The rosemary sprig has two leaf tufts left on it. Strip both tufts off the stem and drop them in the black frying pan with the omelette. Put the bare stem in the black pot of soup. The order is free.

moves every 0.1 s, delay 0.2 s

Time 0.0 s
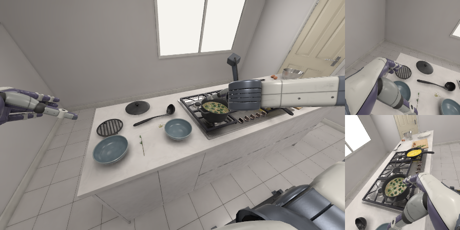C539 R552564360468560573593504537096t515488623i521606624m504606625r487607622l472604602e620523289 L427545312542568560582500443096t515512623i521394624m504394625r487393622l472396602e362546231

hold
Lm500502500
Li498500500m500519499r500511501l500502501
Li496500500m500544485r500542494l502524507
Li495500500m502556462r502564467l506554496
Lm502542456r503552448l507562468
Li498500500m502519468r502525456l504539454
Ll502512462
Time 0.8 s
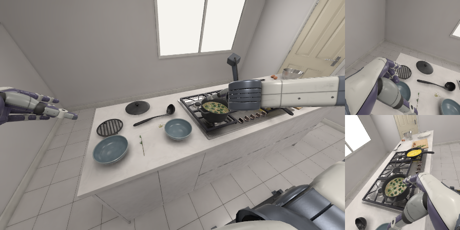C539 R552564360468560573593504537096t515488623i521606624m504606625r487607622l472604602e620523289 L427545312542568560582500443073t515512623i516395624m505452592r489457592l477449599e362546231

Lm500501494r500500495
Lm500500495r500499495l501499494
Rm500498500 Lr500500498l500500498
Ri498500500m500481499r500489501l500498501 Lr500500498
Ri496500500m500456485r500458494l502476507 Lr500500498
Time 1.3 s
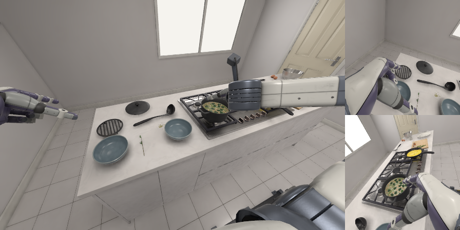C539 R552564360468560573593504537096t515488623i521606624m504606625r487607622l472604602e620523289 L427545312542568560582500443072t515512623i516395624m506457575r490460568l479461560e362546231

Ri495500500m502444462r502436467l506446496 Lr500500498
Rm502458456r503448447l507438468
Ri498500500m502481468r502475456l504461454
Rl502488462
Rm500499493
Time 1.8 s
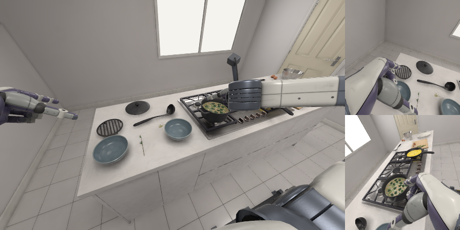C539 R552564360468560573593504537071t515488623i516604624m506544582r490539575l478538577e620523289 L427545312542568560582500443072t515512623i516395624m506457574r490460566l478461560e362546231

Rm500500495r500501495l501501494 Lt500499500i500501500r500499500
Rl500500498 L502506503498498500500t500488501i500511501
L505516507496496501500
L510529512493492501500t500487499i499515495
L514540517490489501500t500489494i499514488
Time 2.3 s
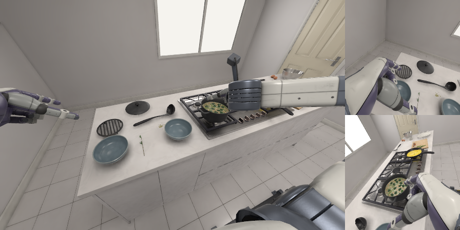C539 R552564360468560573593504537072t515488623i516605624m506544574r490540567l479539560e620523290 L428548314540570559584499445058t515503624i516404625m506457574r490460566l478461560e363546234

L516546520488488502500t500487486i500515483
L516548521487487502500t501488484i502511487e522499549
L516547520487487502500t501489488i502510494e524493544
L516546519488487502500t501487494i501510499e526488540
L516547519488487502500i501510500e527493539
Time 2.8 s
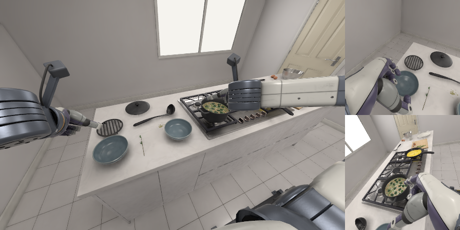C539 R552564360468560573593504537072t515488623i516605624m506544574r490540566l478539560e619523289 L435570322527582551593492464028t516484608i517425607m506457574r490460566l478461560e372546257

L515546520487487502500t501490499i500505500e530494538
L515546520487487502500t500498500i500501500e532500537
L515547521488487502500t500501499i501504498m500500499r500500498l501500499e534506536
L516548520488488501500t500501500i500502500m500500501r500500499l501500500e535506533
L515547520488488501500t500498500e537511531
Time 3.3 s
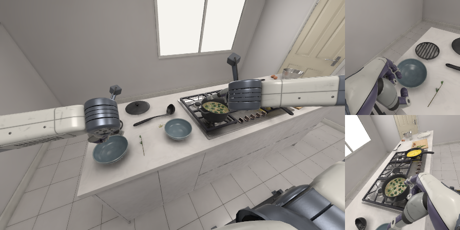C539 R552564360468560573593504537072t515488623i516605624m506544574r490540566l478539560e619523289 L442595332513592537599490489013t517474606i517434607m506457574r490460566l479461560e388545276

L515547520488487502500t501497501m500500501r500500501e539519530
L515547520488487502500t501496499i501505499m500500499r500500499l500500499e538526526
L515547520488488501500t501491496i502510495m500500497r500500497l500500498
L514548520488488501500t500498499i500503499m500499500r500501500l500499500
L513548518490489501500t500501501i499496501r500500501l500500501
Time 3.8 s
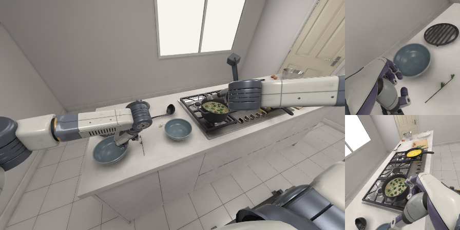C539 R552564360468560573593504537072t515488623i516605624m506544574r490540566l478539560e619523289 L450619342504598517599493513006t518469605i518439606m506457573r490460565l479461558e408554291

L512549517491490502500m500500502r500500502
L509546514493492501500m500500501e537542505
L507541511495494501500i500499501e532545499
L504533506497496501500e524534497
L503526504498498501500
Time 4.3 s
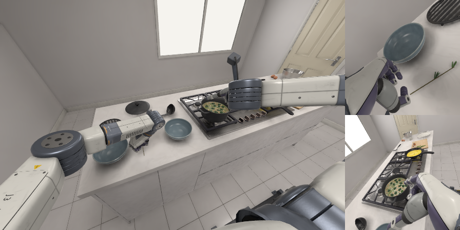C539 R552564360468560573593504537072t515488623i516605624m506544574r490540566l478539560e619523289 L455643349501600502595499530009t518470606i518435607m506456574r490460566l479461559e428575295

L501515503
hold
hold
hold
L500500500
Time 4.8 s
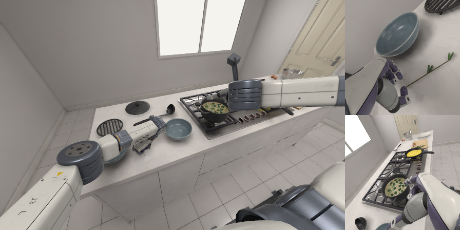C539 R552564360468560573593504537072t515488623i516605624m506544574r490540566l478539560e619523289 L456651350500600500595500531009t518470606i518435608m506456574r490460566l479461559e434580295

L500503501
L500505501
L500506501
L499506502
L499506502
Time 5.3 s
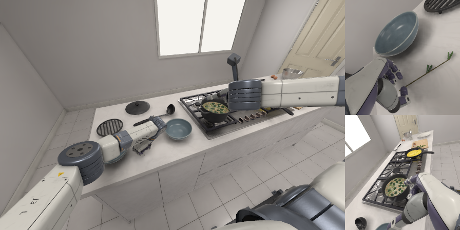C539 R552564360468560573593504537072t515488623i516605624m506544574r490540566l478539560e619523289 L456652350500600500595500531009t518470606i518435608m506456574r490460566l479461559e435581294

L500506501
L501506500
L500506500500499500500
L500506500
L500506500e502508497
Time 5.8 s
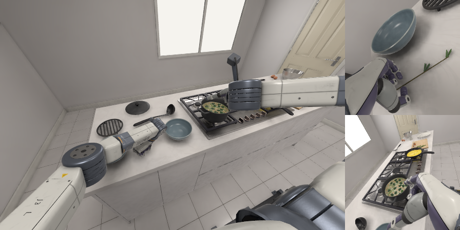C539 R552564360468560573593504537072t515488623i516605624m506544574r490540566l478539560e620523289 L456655351500600500595500532009t518470606i518435608m506456574r490460566l479461559e437583294

L500506500e501508496
L500500500e500499500
hold
hold
hold
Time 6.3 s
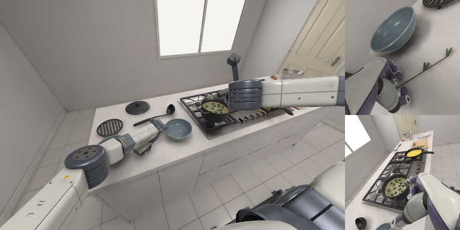C539 R552564360468560573593504537072t515488623i516605624m506544574r490540566l478539560e620523289 L456656351500600500595500532009t518470606i518436608m506456574r490460566l479461559e437584294

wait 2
Lt500497500i500503500
Lt500495500i500505500
hold
Li501505500
Li501505500
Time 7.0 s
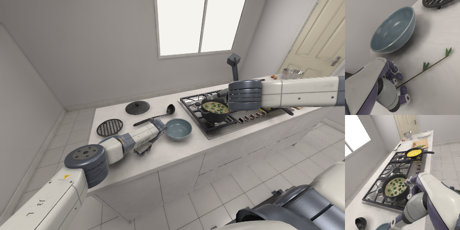C539 R552564360468560573593504537072t515488623i516605624m506544574r490540566l478539560e620523289 L456656351500600500595500532003t518466606i518439608m506456574r490460566l479461559e437584294

Lt500499500i501505500
Lt500503500i500505500
Li500505500
Lt500501500i500501500
Lt500496499i500502499m500500499r500500499l500500499
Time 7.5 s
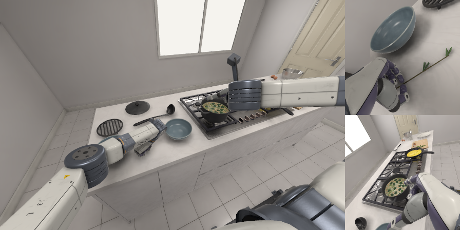C539 R552564360468560573593504537072t515488623i516605624m506544574r490540566l478539560e620523289 L456656351500600500595500532001t518467606i519446608m506456574r490460566l479461559e437584294

Lt500493497i501504497m500500497r500500497l501500497
Lt500493497i501505497
Lt501494498i501504498m500500497r500500497
Lt500502502i500498502m500500502r500500502l500500502
Lt500500501i500501501m500500502l500500502
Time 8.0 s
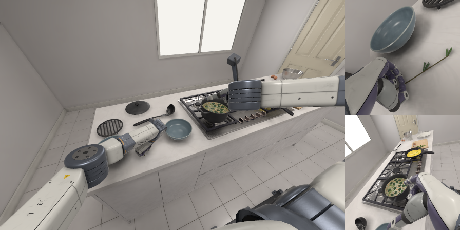C539 R552564360468560573593504537072t515488623i516605624m506544574r490540566l478539560e620523289 L456656351500600500595500532000t518461604i520449606m506457571r490460563l479461557e437584294

Lt500497499i500504498m500500499r500499499l500499499
Lt501496498i501505497m500500497r500500497l501500497
Lt500495498i501505497m500500497r500500497l501500497
Lt500498500i500503499m500500497r500500497l500500498
Li500503499m500500497l500499498
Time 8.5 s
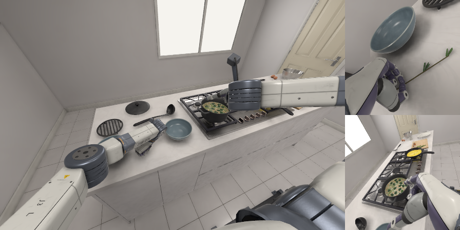C539 R552564360468560573593504537072t515488623i516605624m506544574r490540566l478539560e620523289 L456656351500600500595500532000t518461605i520450607m506457570r490460562l479461556e437584294

Lt501497499
Lt501496499i501504498m500499498r500499498
Lt501495498m500499498l500499499
Lt501496499
Lt500500499i500499499m500501502r500500502l500500501
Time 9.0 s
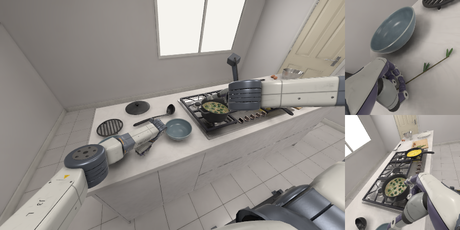C539 R552564360468560573593504537072t515488623i516605624m506544574r490540566l478539560e620523289 L456656351500600500595500532000t518461605i520450607m506456566r490459559l479459554e437584294

L500501500t500506502i499491500m500501505r500500504l500500503
Lt500509502i499487501m500501508r500501503l500502505
Lt500509502i498489501r500500502
L500500500t500509503r500500502l500501503
Lt500505502
